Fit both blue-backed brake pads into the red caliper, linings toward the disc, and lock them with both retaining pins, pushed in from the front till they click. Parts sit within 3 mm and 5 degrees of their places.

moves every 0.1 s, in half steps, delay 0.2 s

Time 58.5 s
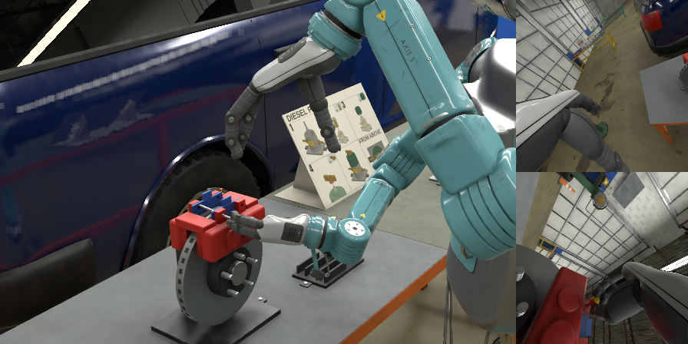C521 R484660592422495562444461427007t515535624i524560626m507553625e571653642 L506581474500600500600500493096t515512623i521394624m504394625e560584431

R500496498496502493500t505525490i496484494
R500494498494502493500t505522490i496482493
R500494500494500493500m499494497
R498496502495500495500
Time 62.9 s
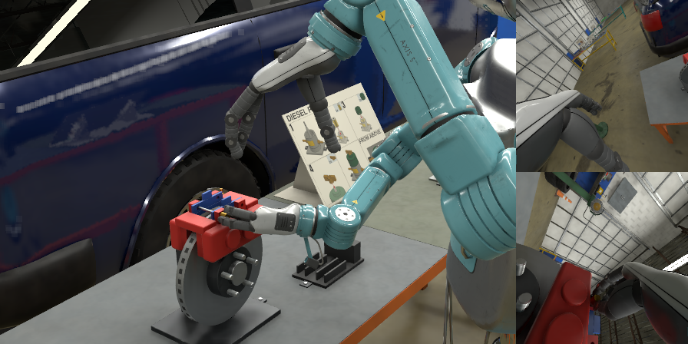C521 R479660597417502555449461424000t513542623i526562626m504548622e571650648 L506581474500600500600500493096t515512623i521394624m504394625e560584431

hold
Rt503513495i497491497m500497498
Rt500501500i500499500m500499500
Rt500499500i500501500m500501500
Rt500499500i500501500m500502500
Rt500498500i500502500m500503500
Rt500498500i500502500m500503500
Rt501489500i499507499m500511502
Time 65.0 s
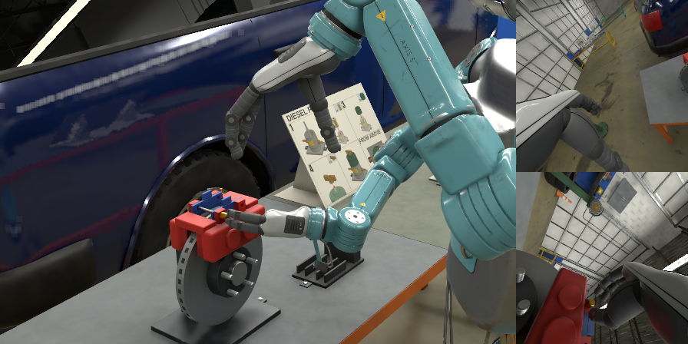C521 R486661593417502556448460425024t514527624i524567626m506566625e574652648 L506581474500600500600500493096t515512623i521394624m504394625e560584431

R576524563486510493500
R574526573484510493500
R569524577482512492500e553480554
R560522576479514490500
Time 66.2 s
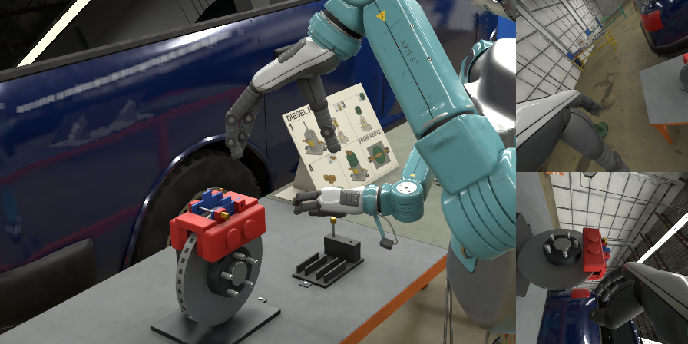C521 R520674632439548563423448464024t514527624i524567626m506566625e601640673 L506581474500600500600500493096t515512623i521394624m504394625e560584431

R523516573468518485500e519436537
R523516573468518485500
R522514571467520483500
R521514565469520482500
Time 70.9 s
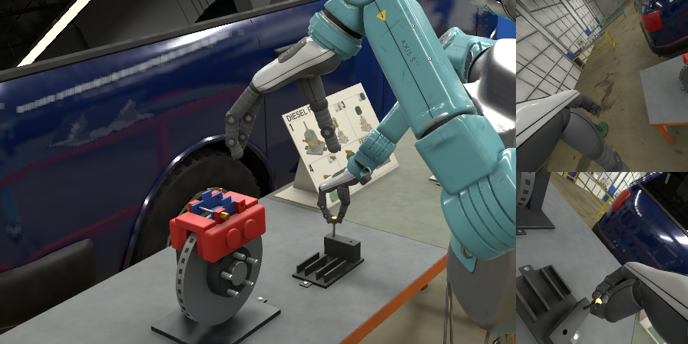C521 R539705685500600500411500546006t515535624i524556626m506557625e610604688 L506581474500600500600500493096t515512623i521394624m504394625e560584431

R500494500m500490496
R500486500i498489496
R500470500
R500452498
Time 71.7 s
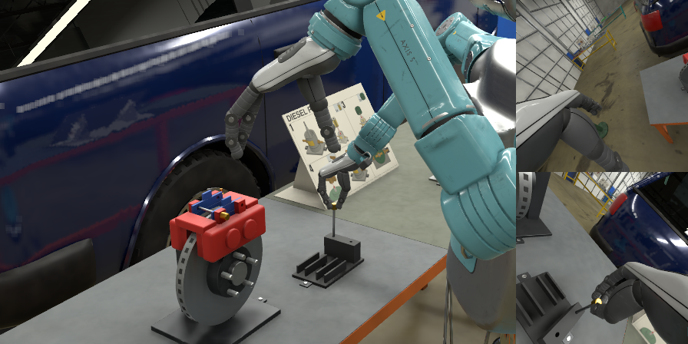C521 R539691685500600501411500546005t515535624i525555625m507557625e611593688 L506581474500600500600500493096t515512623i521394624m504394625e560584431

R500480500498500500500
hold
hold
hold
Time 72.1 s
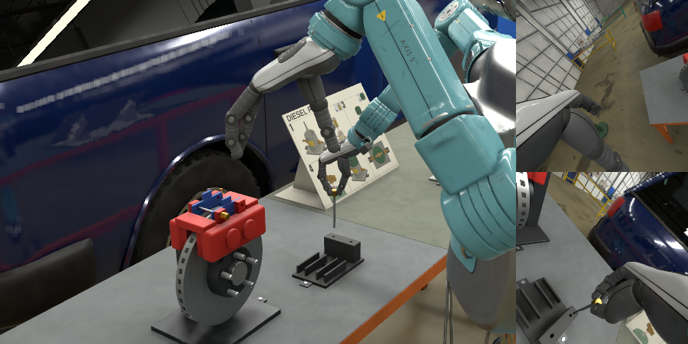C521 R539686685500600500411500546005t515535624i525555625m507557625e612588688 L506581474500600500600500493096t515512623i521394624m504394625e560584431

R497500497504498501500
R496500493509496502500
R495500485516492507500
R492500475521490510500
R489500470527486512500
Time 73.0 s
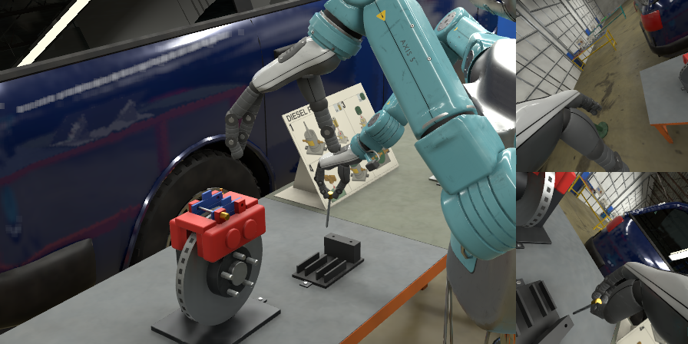C521 R535686679488596524407481532005t515535624i525555625m507557625e611597689 L506581474500600500600500493096t515512623i521394624m504394625e560584431

R488502466532482515500
R488502466534482515500
R488502464534484513500
R489502459532484513500
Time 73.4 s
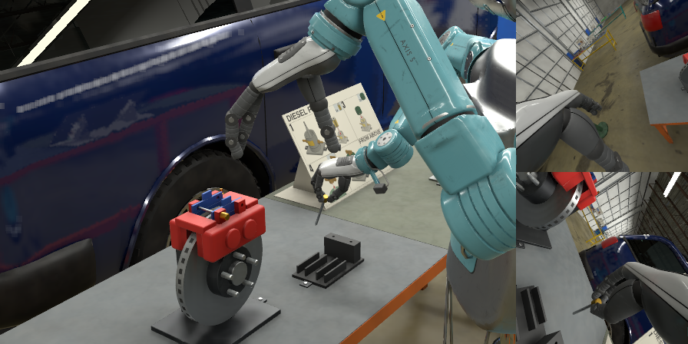C521 R532685673475588541407466517005t515535624i525555625m507557625e610605688 L506581474500600500600500493096t515512623i521394624m504394625e560584431

R491502453532484515500
R494500446532484515500t503519493m499490495
R496498439532484515500
R498498437534482515500
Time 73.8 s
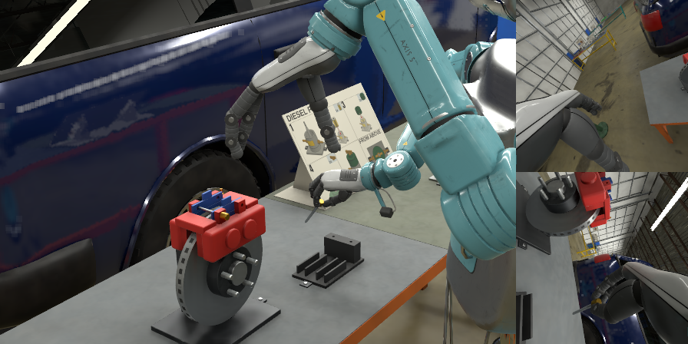C521 R529685664459570559411454493005t515535624i525555625m507557625e608622684 L506581474500600500600500493096t515512623i521394624m504394625e560584431

R498498435534482515500e489556472
R498498435532484513500e487552470
R497498433532484513500
R497498433532484515500
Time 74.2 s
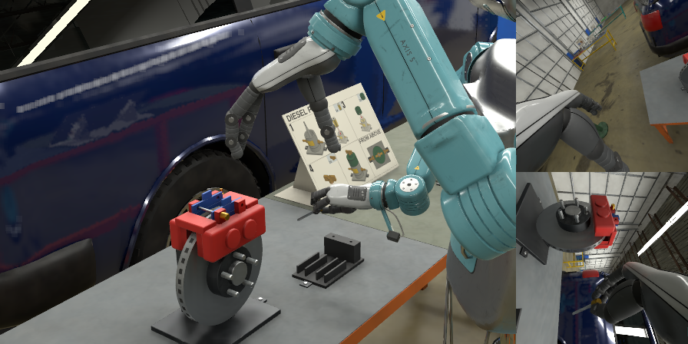C521 R528683650445549567419449471005t515535624i525555625m507556625e607634678 L506580474500600500600500493096t515512623i521394624m504394625e560584431

R497496433532484515500
R500492428530484514500
R503484421529484512500
R505474413527486512500
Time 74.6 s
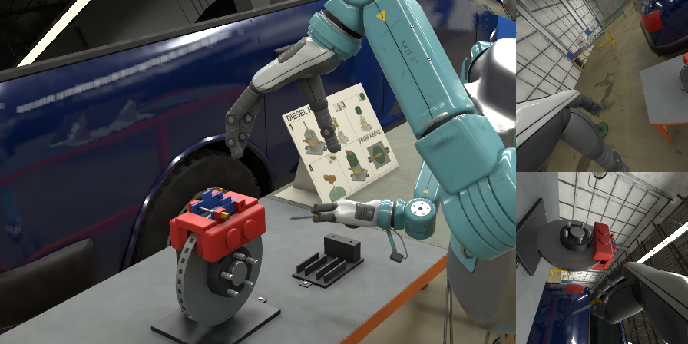C521 R527682636433526569429451450005t515535624i525555625m507556625e605644670 L506581474500600500600500493096t515512623i521394624m504394625e560584431

R505468406525488511500e481534463
R505462403523488509500
R498458402520488508500
R487458405516492507500
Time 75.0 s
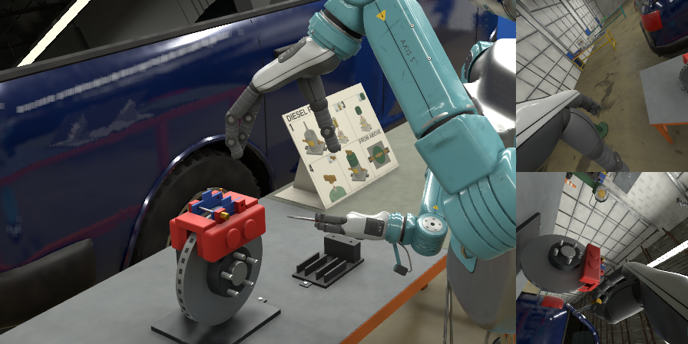C521 R528675617425507566438457434005t515535624i525555625m507556625e602651662 L506580474500600500600500493096t515512623i521394624m504394625e560584431

R471458408510494506500
R457460418505496503500e456530442
R449464430e453522445
R455472447
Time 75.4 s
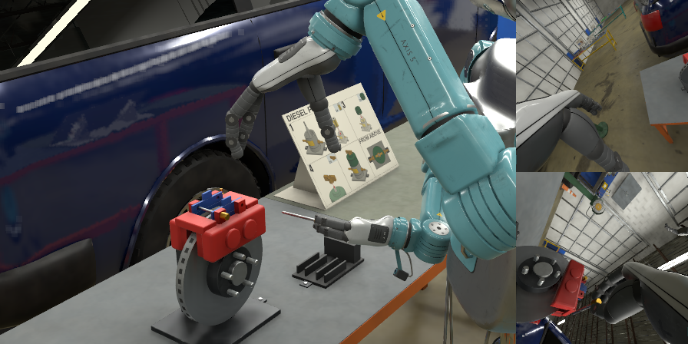C521 R525667599422498562443461427005t515535624i525555625m507556625e598657654 L506581474500600500600500493096t515512623i521394624m504394625e560584431

R465480465
R478488484
R487494499
R495500503
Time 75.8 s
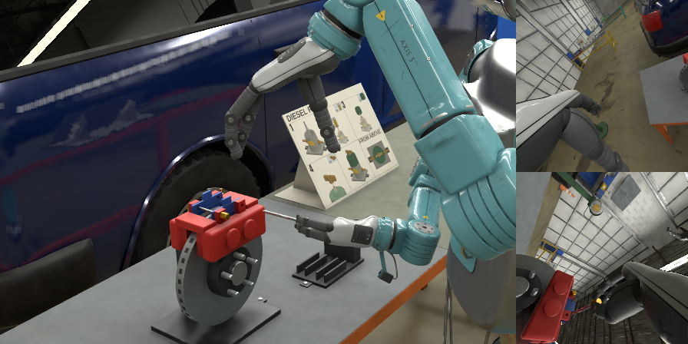C521 R515661587422497562444461427005t515535624i525555625m507556625e590661644 L506581474500600500600500493096t515512623i521394624m504394625e560584431

hold
hold
hold
R500500500
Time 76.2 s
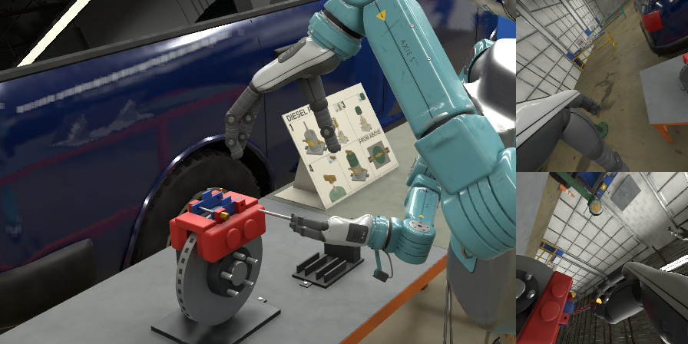C521 R514660587421497562444461427005t515535624i525555625m507556625e589661643 L506581474500600500600500493096t515512623i521394624m504394625e560584431

Rt504519493m499489494
hold
hold
R495500505
R490500509
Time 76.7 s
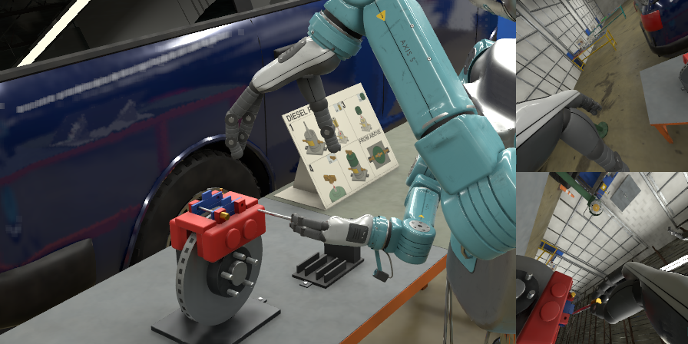C521 R513660587421497562444461427005t516535624i525555625m507556625e589661643 L506581474500600500600500493096t515512623i521394624m504394625e560584431

R481500517
R474500522
R474500522
R478500519
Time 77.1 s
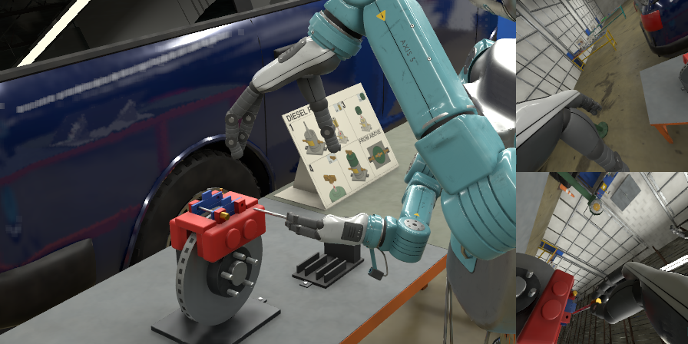C521 R510660590421497562444461427005t516535624i525555625m507556625e588660646 L506581474500600500600500493096t515512623i521394624m504394625e560584431

R483500514
R484500512
R488500511
R490498510
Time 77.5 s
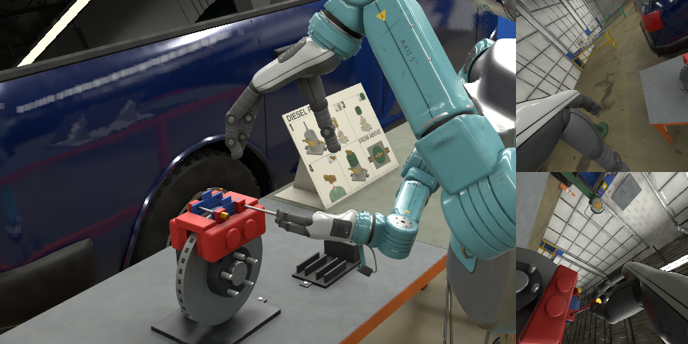C521 R506660593421497562444461427005t516535624i525555625m507556625e586658648 L506581474500600500600500493096t515512623i521394624m504394625e560584431

R491498506
R495500503
hold
hold
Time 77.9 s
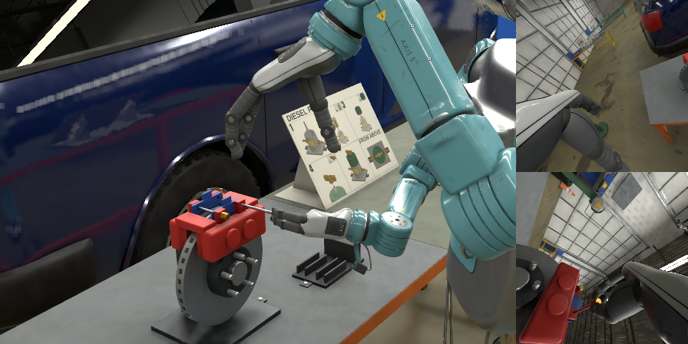C521 R504660595421497562444461427005t516535624i525555625m507556625e586657648 L506581474500600500600500493096t515512623i521394624m504394625e560584431

hold
R495500503t503525490i497488495m498487493
R488500509t503526489i496487495
R481500515500502502500
R475502518
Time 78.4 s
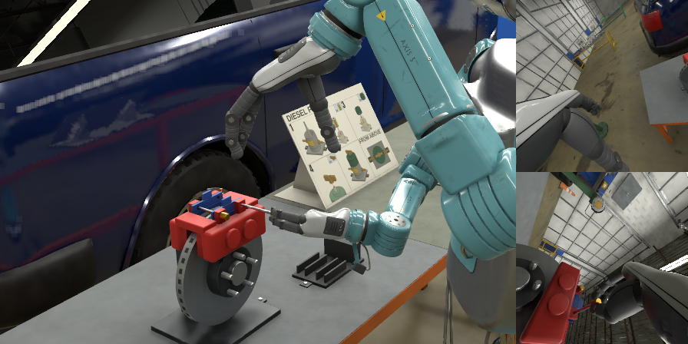C521 R503660596421497562444461427005t516536624i525555625m506556625e586657649 L506581474500600500600500493096t515512623i521394624m504394625e560584431

R473500518e485490507
R475500518t502524490i497485494e486488509
R477500517
R478500521t500521491i497486494m501489494
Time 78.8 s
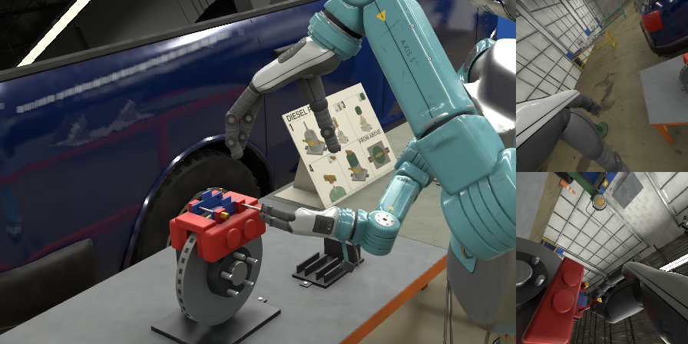C521 R498660599422496562444461427004t517537624i524556626m505555625e584656650 L506581474500600500600500493096t515512623i521394624m504394625e560584431

R480500519t501524490i497485494m500488494
R481500517
R483500516
hold
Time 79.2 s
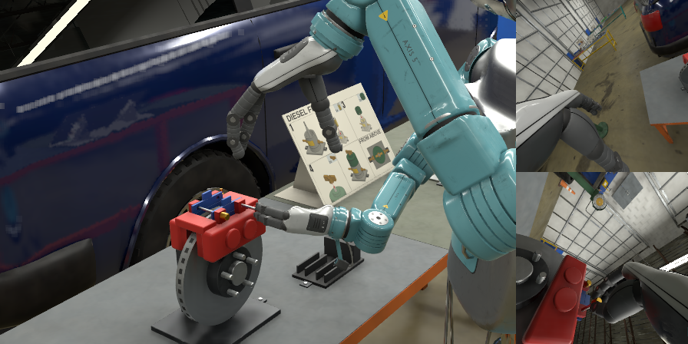C521 R495660601421496562444461427002t517537624i525554625m505555624e582654651 L506580473500600500600500493096t515512623i521394624m504394625e560584431

R490498510500502502500t500523490i495490495m501487493
Rt501524489i495489495m501489494
hold
hold
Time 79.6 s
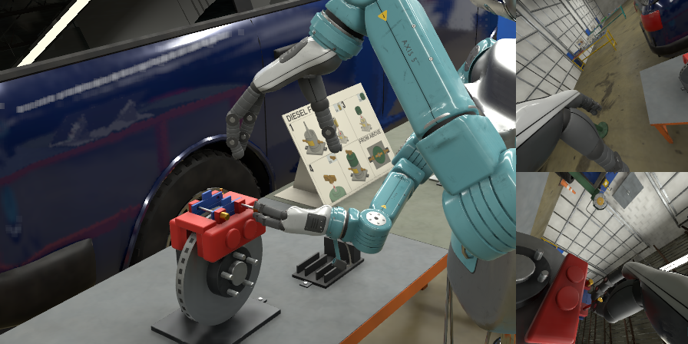C521 R495661602422496562444461427001t517538623i524554625m504556624e582654651 L506581474500600500600500493096t515512623i521394624m504394625e560584431

R490498510
R488500511
R485500514500502500500
R483500516
R480500519
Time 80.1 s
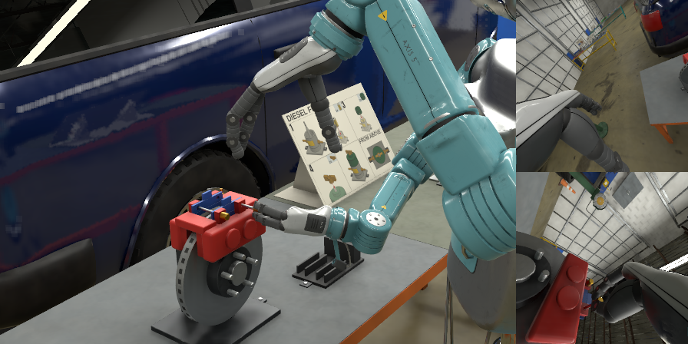C521 R495661602422496562444461427001t517539623i524554625m504556624e582654651 L506580474500600500600500493096t515512623i521394624m504394625e560584431

R476500522
R473500525
R471500525
R471500525
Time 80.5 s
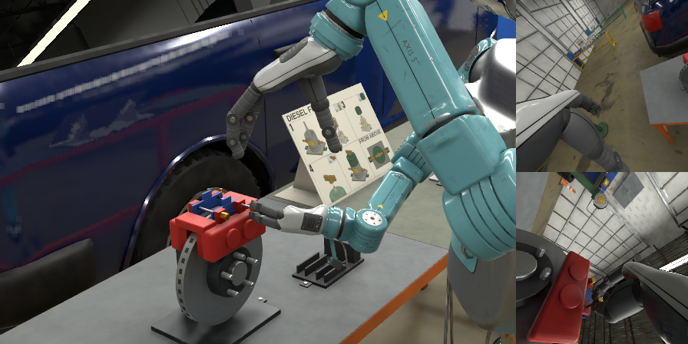C521 R493661604422496562444461427001t517539623i524554625m504556624e582653652 L506580474500600500600500493096t515512623i521394624m504394625e560584431

R471500525
R471498525
R474498522
R479498517
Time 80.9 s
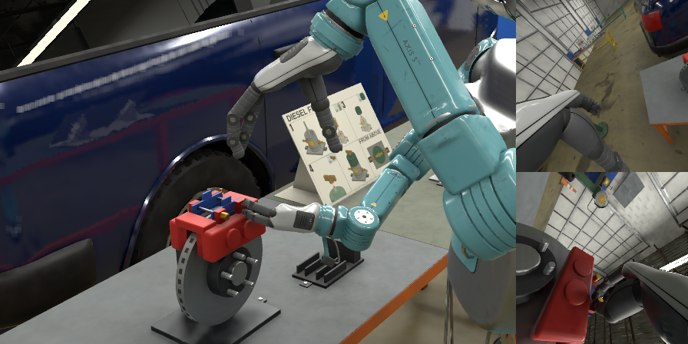C521 R489661607422496562444461427001t517539623i524554625m504556624e581652653 L506580474500600500600500493096t515512623i521394624m504394625e560584431

R479500517
R481500517
R485500514
R490498509
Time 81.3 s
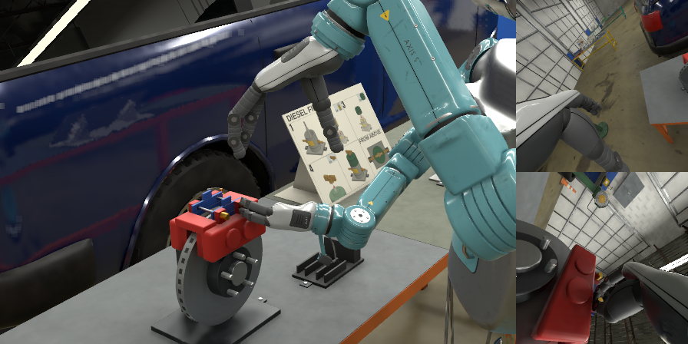C521 R488661608421496562444461427001t517539623i524554625m504556624e580652653 L507580473500600500600500493096t515512623i521394624m504394625e560584431

R497498505
R500498502
R502498500
hold
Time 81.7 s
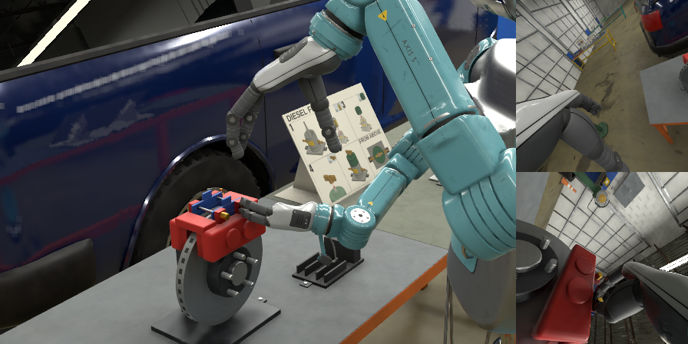C521 R488661608422496562444461427001t517539623i524554625m503556625e581652653 L506581474500600500600500493096t515512623i521394624m504394625e560584431

hold
Rt501517494i497492497m502491496
R500498500t499491503i502515503m502512502
R498500500t499465503i501539502m502534503
Rt499453500i500546499m501547500
R502502498t500452496i498538495m501539498
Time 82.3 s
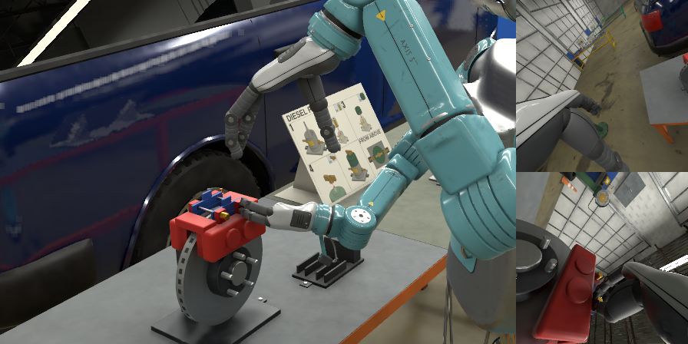C521 R489661608422496563444461427009t517537624i525561627m505561626e581652653 L506580474500600500600500493096t515512623i521394624m504394625e560584431

R511506495t503458491
R524508486t504466489i499508498
R535510476t508473490e507508494
R547506465t509489495
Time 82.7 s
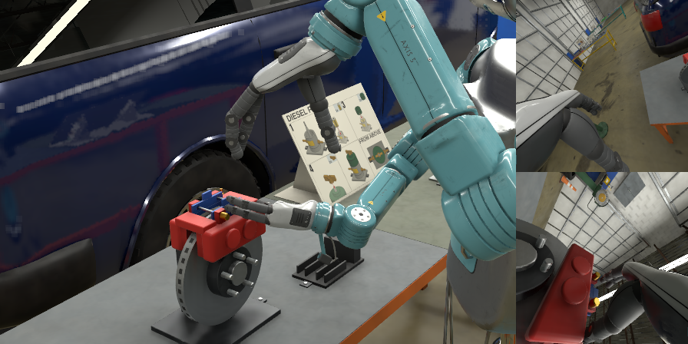C521 R489659607422495563444461427096t507491623i524605624m506605625e581653652 L506581474500600500600500493096t515512623i521394624m504394625e560584431

R554498459t502509504
R562500459t499514506
R565500463t498514506
R562500465
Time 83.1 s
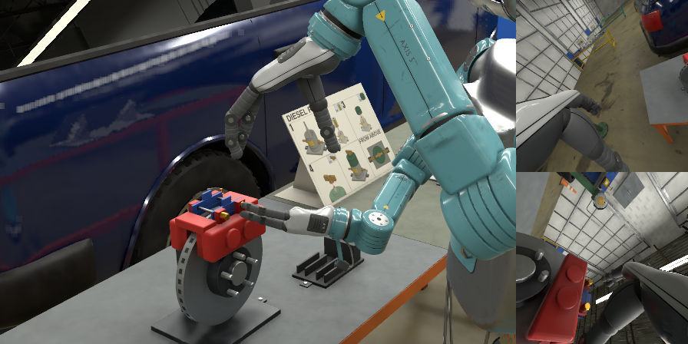C521 R500660599422496563444461427096t517476618i524606624m506606625e585656650 L506581474500600500600500493096t515512623i521394624m504394625e560584431

R553500470t500503501
R538500479
R524500488
R511500495
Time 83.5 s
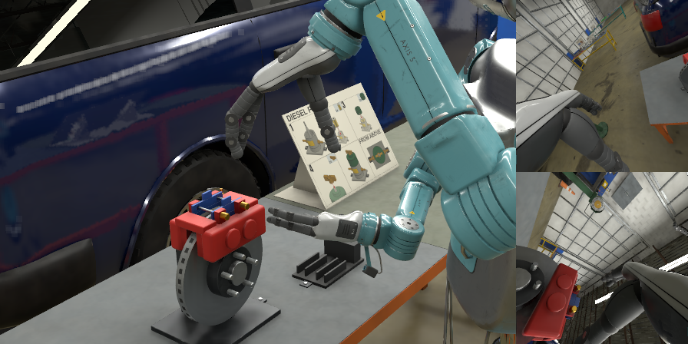C521 R512661592422496563444461427096t515487623i524606624m506606625e590660647 L506581474500600500600500493096t515512623i521394624m504394625e560584431

hold
hold
hold
hold
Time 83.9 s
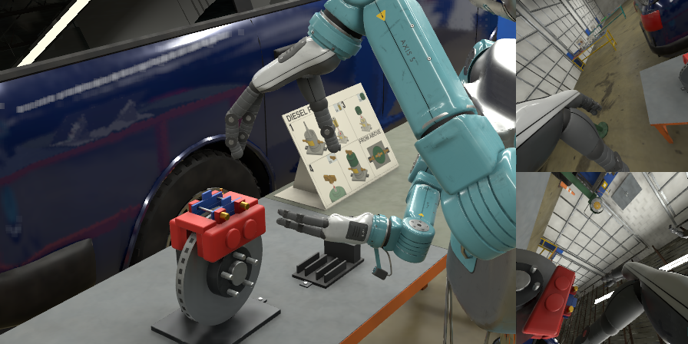C521 R514661591422496563444461427096t515488623i524606624m506606625e590660646 L506581474500600500600500493096t515512623i521394624m504394625e560584431

hold
hold
hold
hold
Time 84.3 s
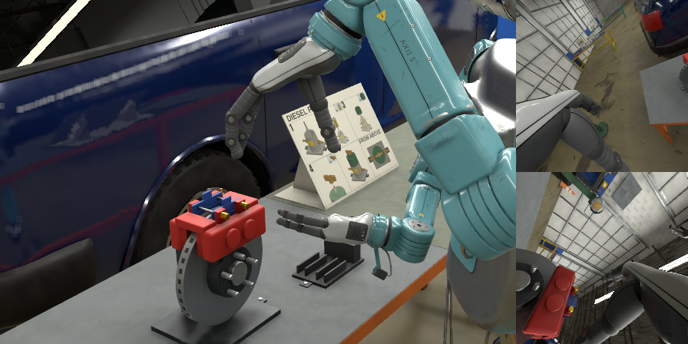C521 R514661591422496563444461427096t515488623i524606624m506606625e590660646 L506581474500600500600500493096t515512623i521394624m504394625e560584431

hold
hold
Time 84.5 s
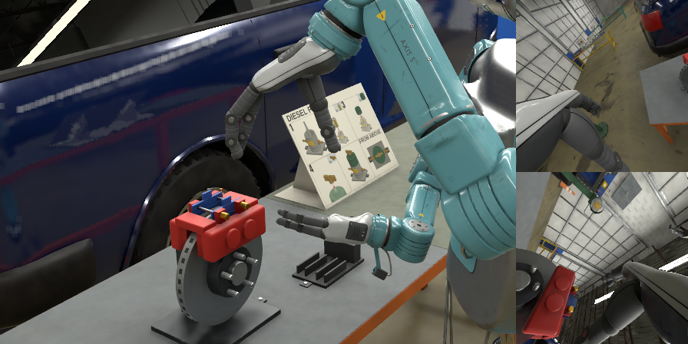C521 R514661591422496563444461427096t515488623i524606624m506606625e590660646 L506581474500600500600500493096t515512623i521394624m504394625e560584431

hold
hold
hold
hold
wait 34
done
